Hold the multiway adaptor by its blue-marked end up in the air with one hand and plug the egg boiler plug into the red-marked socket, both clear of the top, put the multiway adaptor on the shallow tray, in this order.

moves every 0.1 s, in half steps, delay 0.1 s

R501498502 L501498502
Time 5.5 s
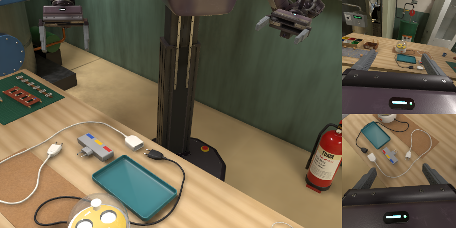C534 R430603479513573433402500481110e456492505 L583583479439507421421494561110e632607603

R503498497500498500500 L487502494502504499500
R507498489497494499500 L464506484503508497500
R509500479496488500500 L441510469505514492500
R510500470493484498492 L418514458508522488492e518506389
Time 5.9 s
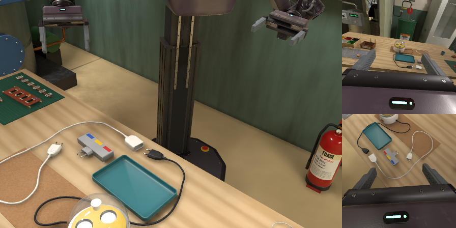C534 R431603476517572433403500476110e456493505 L575584475434511426425495566110e635607593

R513500467493482498500 L409518453512526487500e508504369
R515500466493480498489 L406518454511530485489e497496362
R514498469492478497500e478506509 L408518460511530483500e487488364
R515498471492478497489e470502522 L411518463510530481489e476480370
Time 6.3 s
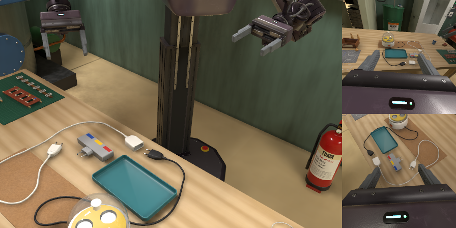C534 R434604469526569432407500463091e453494505 L557588465423523440438496578091e635608571

R515500473492480497500e468504518 L414520464508532482500
R516500475492480497489e472510506 L417520463508532482489
R518502474492478497500 L419520460507532480500
R517504472494478496490 L419520460506530481489
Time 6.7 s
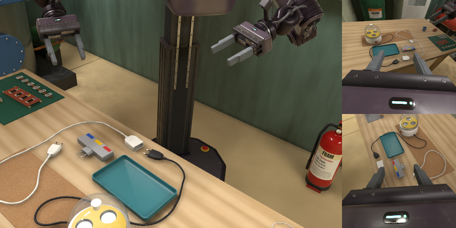C534 R437604461541563434415500447069e445496508 L536594454415540465461498592069e626599537

R517506472494480496500 L417524463504530481500
R519506476494480496497 L416526464504530481497
R517506478494482496500 L416526464502528482500
R516508479494484496500 L416530464500528483500e416396420
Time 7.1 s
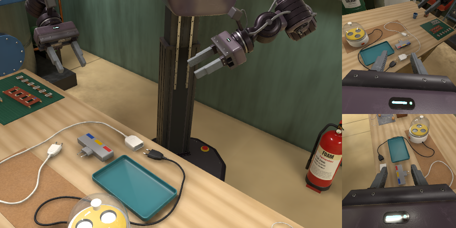C534 R441606455553559439425500434056e440501506 L516600445416552486483499599055e610583517

R517510483494486496500 L425534466501524485500e408394437
R516510485497488497500 L439534470499516487500e396412458
R513510489497492499500 L454530481499508492500e412440478
R511510494 L472524489497502497500e444470489
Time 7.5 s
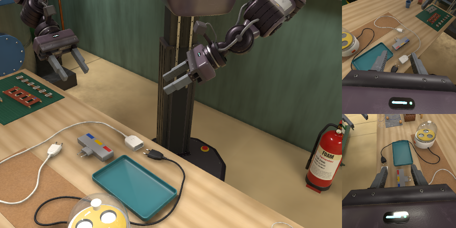C534 R444609451560556443431500428056e437506505 L501608438420560498497499600055e591564507

R508504499500498500500 L489516498e473488497
L499504503
R503498503
hold
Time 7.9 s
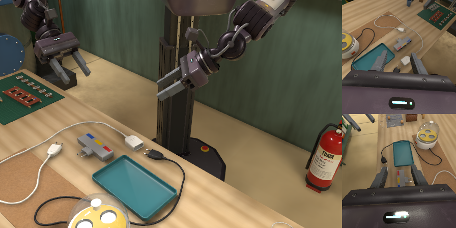C534 R445610450561556443432500427056e437506504 L500610437420560498497500600055e589563506

hold
hold
hold
R502496506 L502498510
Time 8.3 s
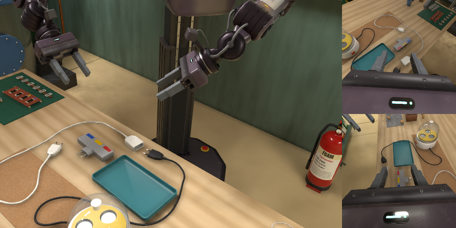C534 R445610450561556443432500427056e436507504 L499610437420560498497500600055e589563506

hold
L503496507
hold
hold
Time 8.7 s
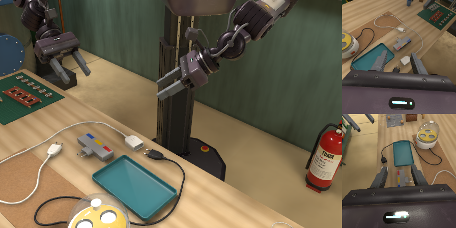C534 R445610450560556443432500427056e437506504 L500610437420560497497500600055e590564506

hold
R501502504 L502502506
R501510504e496516501 L502512506e489508498
R501522504e499528503 L502524506e489522498
R501532504e498540501 L500532506e491530499
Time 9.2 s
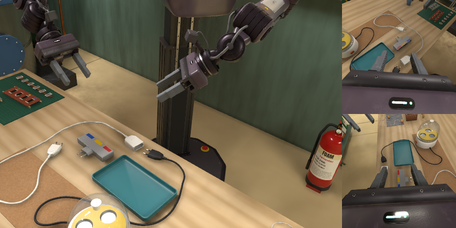C534 R445612450561556443432500427056e436508505 L500612438420560498497500600055e590565506

R503542501e495546498 L501540504e489534500
R503546501e495548498 L501544504e489536500
R501542504e495546498 L502544506e489536500
R501534504e497540499 L502536506e491532499
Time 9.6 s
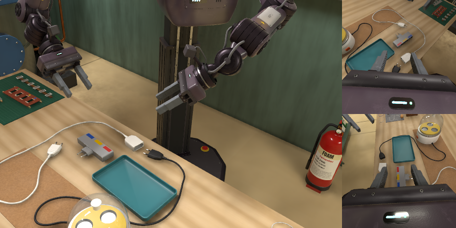C534 R445623450561556443432500427056e436519504 L500623437420560498497500600055e589576507

R501530504e500538500 L502532506e491530499
R501534504e498542501 L502534506e489532500
R501534502e497542499 L502534506e489532500
R501534502e497540499 L501532504e489530500
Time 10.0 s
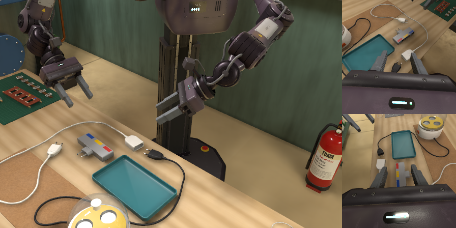C534 R445631450561556443432500427056e436527504 L500631438420560498497500600055e589584507

R501532502e500538500 L501532504e491530499
R501534504e500542500 L502536506e491534499
R501536504e497542499 L504538505e491534499
R501534504e497540499 L502534506e491532499
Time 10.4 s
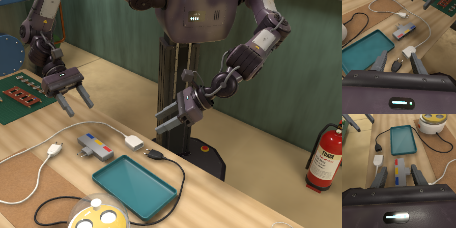C534 R445638451561556443432500427056e436533504 L500638438420560498497500600055e589590507

R501534502e497540499 L501532504e491530499
R501534502e498540501 L502534506e491530499
R503530501e500538500 L502532506e491530499
R503532503e500538500 L501532504e491530499
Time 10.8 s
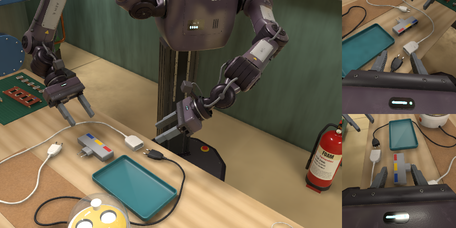C534 R445647450561556443432500427056e436543504 L500647438420560498497500600055e589600507

R501536504e498542501 L501534504e489532500
R501532504e500540500 L502532506e491534499
R501520502e505532502 L500522506e493528498
R501508502e503518501 L502510506e495516498
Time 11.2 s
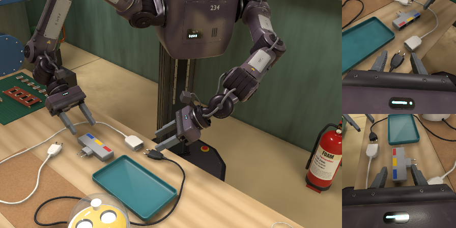C534 R445655450560556443432500427056e436551505 L500655438420560498497500600055e589608506

hold
hold
hold
hold
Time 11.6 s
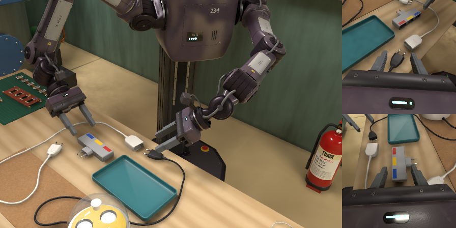C534 R445655450560556443432500427056e437551505 L500655438420560498497500600055e590609506

L499502503
L493512503
L484522504
L484530504e474500499
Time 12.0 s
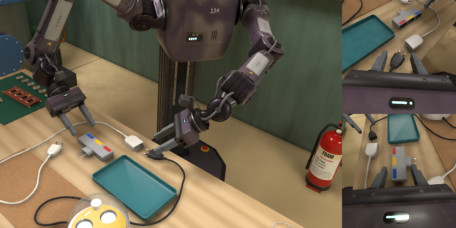C534 R445655450560556443432500427056e437551505 L498658438420560498497500600055e587609507

L484532504e477498500
L490530502e477498500
L495522504e480502499
L500510504e487502501
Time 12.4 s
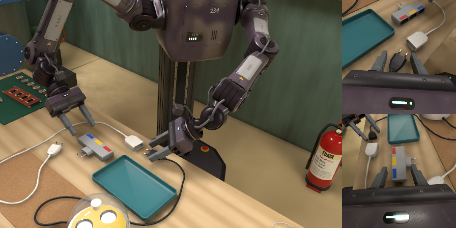C534 R445655450560556443432500427056e437551505 L495664437420560498497500600055e584610507

Le489500500
hold
L502500506500500500460
L502500506500500500460
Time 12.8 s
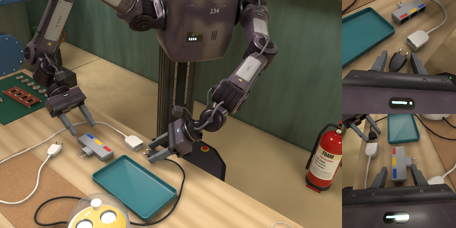C534 R445655450560556443432500427056e437551505 L495665437420560498497500600055e584610507

L501498504500500500460
hold
L502498506
L502498506500500500460
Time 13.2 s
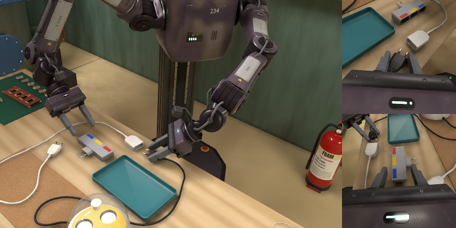C534 R445655450561556443432500427056e437551505 L495665437420560498497500600040e583610507

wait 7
L504498505
hold
hold
hold
L503498501500492500500
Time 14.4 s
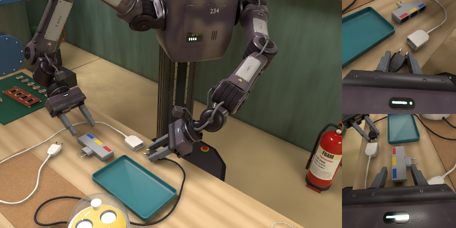C534 R445655450560556443432500427056e437551505 L495665437420560498497500600040e583610507

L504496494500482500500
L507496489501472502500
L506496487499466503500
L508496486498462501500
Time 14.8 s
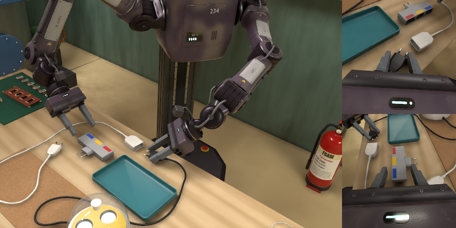C534 R445655450561556443432500427056e437551505 L496665435421560488485499599040e590615508

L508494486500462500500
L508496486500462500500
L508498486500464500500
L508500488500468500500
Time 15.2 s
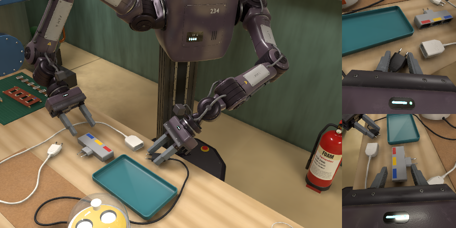C534 R445655450561556443432500427056e437551505 L497664432428560466457500590041e598623511

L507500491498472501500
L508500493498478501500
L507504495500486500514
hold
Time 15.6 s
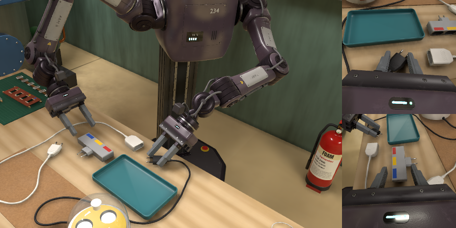C534 R445655451561556443432500427056e437551505 L498664429436560451439500579040e599627513

L504504500500498500500
hold
R501498504
hold
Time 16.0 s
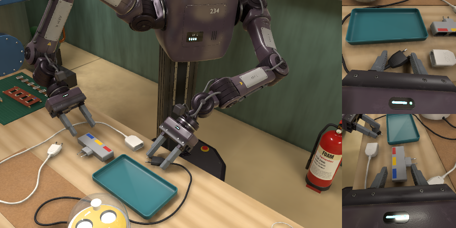C534 R445655450561556443432500427056e437551505 L499665429438560449436499577055e599628514

hold
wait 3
L498498501
hold
hold
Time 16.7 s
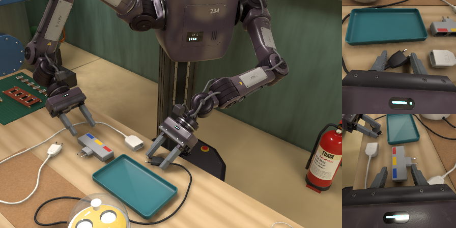C534 R445655451560556443432500427056e437551505 L498665428438560449437500577055e599628514

hold
hold
L504496505499508498500
L507496506499518498500
L508496505499526498500
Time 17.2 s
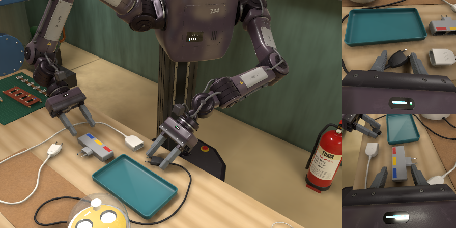C534 R445655451561556443432500427056e437551505 L499665429435560453442500581055e599626513

L509496507499530498500
L507496508499534498500
L507498506499534498495
L504498505498534501500
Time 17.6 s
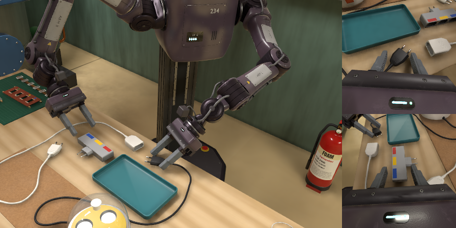C534 R445655451560556443432500427056e437551505 L500664430427561470464502593055e597620510

L502496506498532501500
L503496503498520501500e474460487
Le496464489
Le507466491
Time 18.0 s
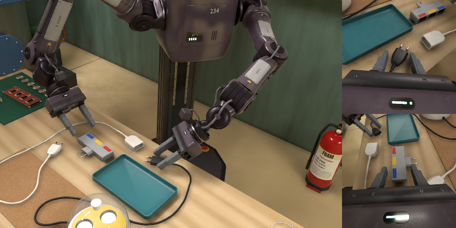C534 R445655450561556443432500427056e437551505 L500664430422560482479502598050e594612507

Le506470493
Le502472493
Le500470494
Le497466493
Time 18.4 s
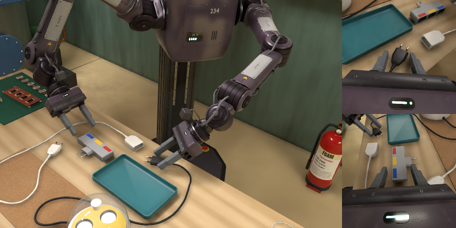C534 R445655451561556443432500427056e437551505 L501664430422560482479502598050e596605506

Le497466497
Le492470497
Le488474496
Le485472499
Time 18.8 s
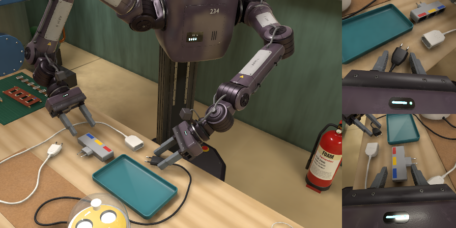C534 R445655451561556443432500427056e437551505 L501664430422560481479502598050e596597505

L501498504500508500496
L501498502500522500500
L500500500498528501500
L499498498498528501500
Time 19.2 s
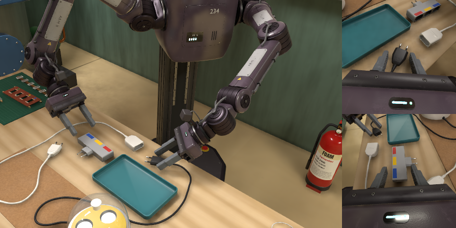C534 R445655451560556443431500427056e437551505 L500664429421560492492503600049e590597505

L500500500497522499500
L499498503497516499500
L499498503500512500500
L501496504
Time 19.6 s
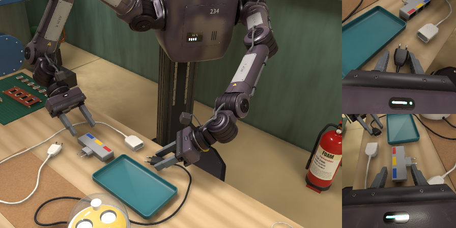C534 R445655451560556443432500427056e437551505 L500664429420561503506503600046e579603506

hold
hold
L502498506
hold
hold
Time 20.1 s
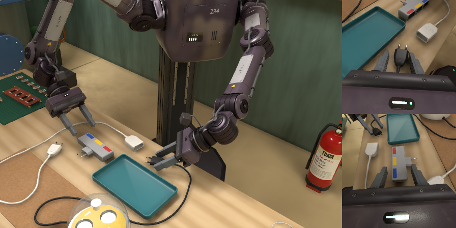C534 R445655451560556443432500427056e437551505 L500664429420561503506503600046e579603506

L503498507
hold
hold
hold
R506504498 L503498503498498501500
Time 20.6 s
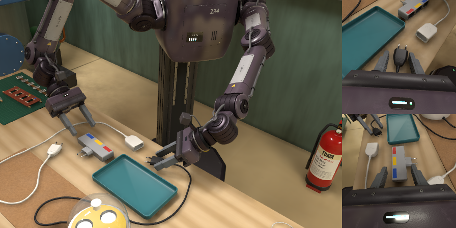C534 R445655451560556443432500427056e437551505 L500665429420561503506503600046e580602506

R511512494 L503498501
R512516493 L500498500498498501500
R511518494 L498498501500496500500
R511518494 L500498500500496500500
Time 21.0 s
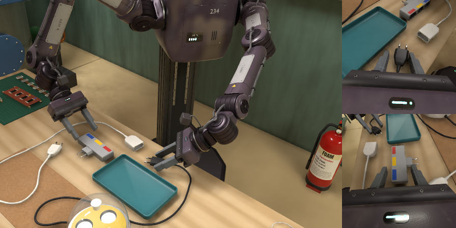C534 R447659449561556443432500427056e436554504 L500665428420560501504504600046e580602506

R511520496 L502496499
R509520496 L502498499498498501500
R507518497 L502498499498496501500
R504514500 L501498502
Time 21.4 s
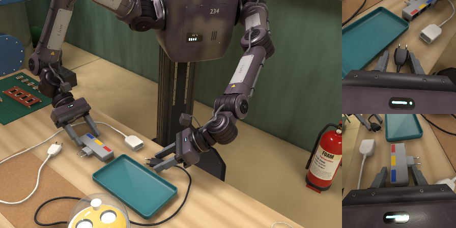C534 R449663447561556443432500427056e435556502 L500665427420560499503505600046e580603506

R503510501 L501498502
hold
L501498504
hold
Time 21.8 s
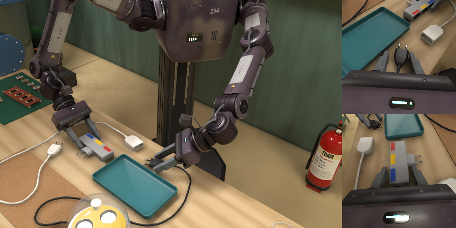C534 R449665447561556443432500427056e434558502 L499665426420560499502505600046e579603506

hold
L501496508500502506500
R501498502500500500460 L499496509499504513460
R501498502500502500460 L501498508499502509460
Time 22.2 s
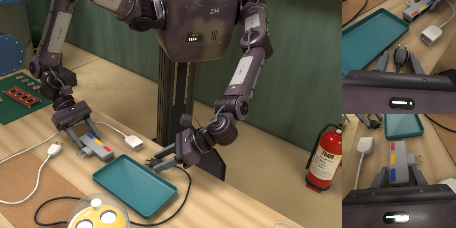C534 R449665447561556443432500427056e434558502 L499664427417556500503505600046e579605506

R501498502500502500460 L502498506499500503460
hold
R503498503500498500460 L502498506500500500460
R503498503500498500490 L502496506500500500490
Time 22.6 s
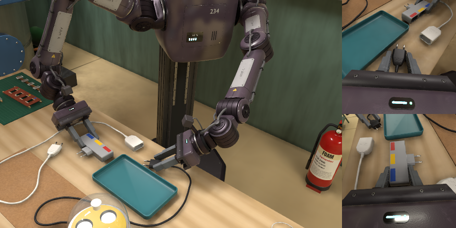C534 R449665447560556443431500428041e434558502 L499665427417555500503505600034e580605506

R503498503500500500490 L502496506500500500490
R501498504500500500490 L502496506500500500490
hold
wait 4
R507476497 L507474506500498500500
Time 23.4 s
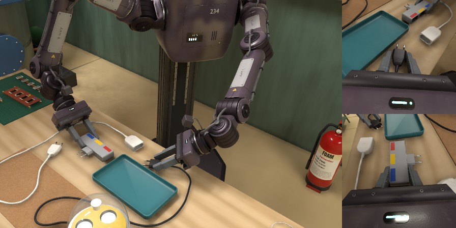C534 R449665447560556443431500427041e434558502 L499664427417555500503505600034e580605506

R517452489 L512452504500494500500
R541438472500504500500 L523444498498482501500
R558440456498508501500e543450507 L526448495499470503500
R569448446498510501500 L530454489500464500500
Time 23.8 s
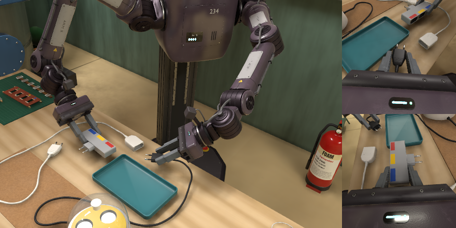C534 R455655442559556442430500429041e442548503 L502655426417555491493505600034e594594505

R573458445500512500500 L529462487500464500500
R575466444500514500500 L529466485500464500500
R577470443498514501500e574478476 L532470482500464500500
R579474444498512501500e607488460 L537472480500464500500
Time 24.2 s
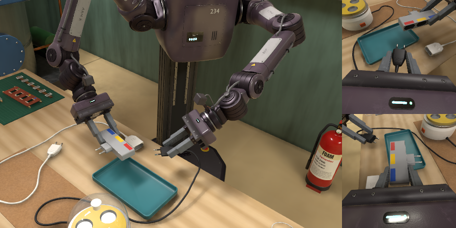C534 R469648431554556437424500435041e451542503 L508648423422555471469505595034e603588507

R583480449500510500500e621496458 L539476479500466500500e520478507
R577486460500510500500e617502471 L537480480500470500500
R566490471498508501500e604508480 L533482479499474498500
R550492485497506499500e584510490 L521486481499480498500
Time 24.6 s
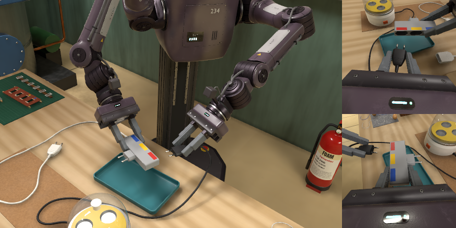C534 R487643419548556433419500442041e476540496 L516643417431555452446505584034e609583509

R533494498e562510496 L510490486500486500500
R517496504e535508495 L504496494500492500500
R505498502500500500500e511504496
R501498502
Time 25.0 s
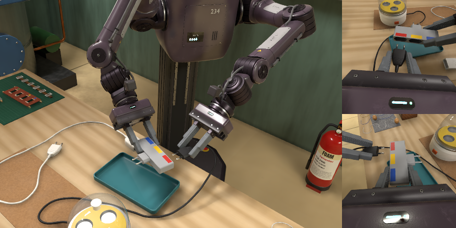C534 R495643417546556431417500444041e490541495 L519641414438555445436505577034e609582509

L501498504
hold
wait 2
L502498499
hold
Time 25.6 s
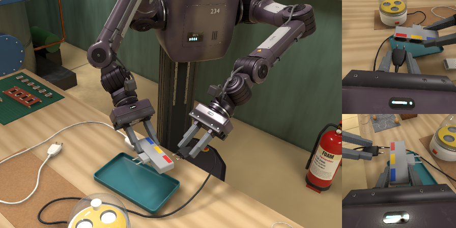C534 R495643417546556431417500444041e490541495 L519641414438555445436505577034e609582509

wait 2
L501496504
hold
L498498501
L484500491
